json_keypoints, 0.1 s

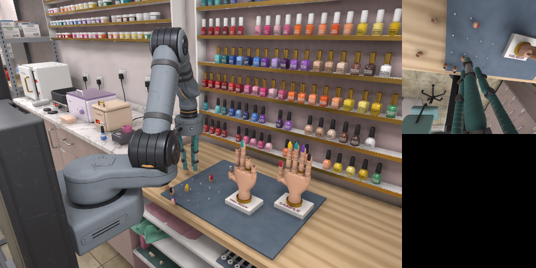R 464 75 124, 0 -1 -100, 82 -58 0, 31. Base. Camera -187 -622 620, 67 65 -36, 69 -72 -2
{"arm": {"points": [464.7, 76.0, 244.4, 443.5, 89.2, 124.3, 485.0, 59.9, 124.5]}, "base": [0.0, 0.0, 0.000]}

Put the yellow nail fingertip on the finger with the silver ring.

{"arm": {"points": [451.8, 85.0, 203.4, 429.2, 96.4, 83.3, 474.7, 73.5, 83.4]}, "base": [0.0, 0.2, 0.000]}
